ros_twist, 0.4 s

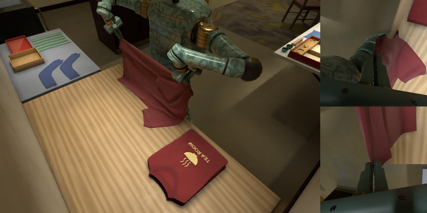R 227 -329 334, -38 0 -93, 93 0 -38, 5. L 222 304 333, -40 0 -92, 92 0 -40, 4. Base. Camera 810 786 949, -44 -52 -73, -77 64 0

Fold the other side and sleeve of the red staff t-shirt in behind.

right_twist: {linear: {x: -0.014, y: 0.001, z: -0.027}, angular: {x: -0.01, y: 0.03, z: 0.00}}
right_gripper: {position: 0.007}
left_twist: {linear: {x: -0.014, y: -0.001, z: -0.025}, angular: {x: -0.01, y: 0.03, z: 0.00}}
left_gripper: {position: 0.006}
cmd_vel: {linear: {x: 0.000, y: 0.000}, angular: {z: 0.000}}
